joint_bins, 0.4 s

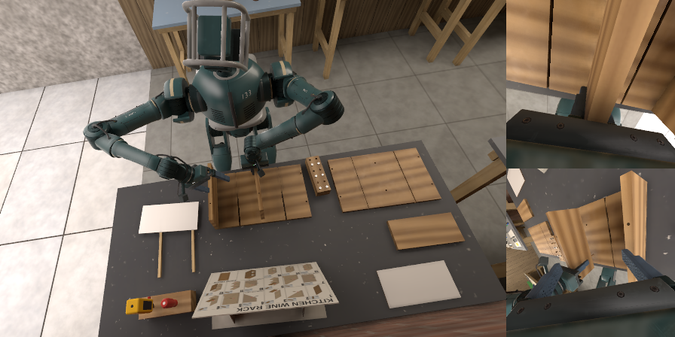R joints 112 59 -107 119 -58 53 53, 395 -109 206, 3 62 -78, -3 -78 -62, 110. L joints 119 17 -123 126 -79 56 97, 304 52 89, 0 0 -100, -2 -100 0, 16. Torso joints 351. Base. Camera 851 47 1105, -49 -1 -87, 14 99 -8

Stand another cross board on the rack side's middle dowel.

128 128 128 128 128 128 128 255 126 128 126 126 124 127 126 1 128 128 128 128
